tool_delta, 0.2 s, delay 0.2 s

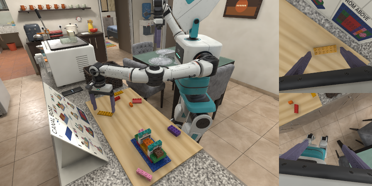R 121 268 1115, 0 100 0, -2 0 100, 128. L -230 553 724, 0 100 0, -97 0 25, 110. Base. Camera 601, -2 52 85, 100 3 0

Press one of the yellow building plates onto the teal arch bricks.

R500500500 L500499525 B500500500
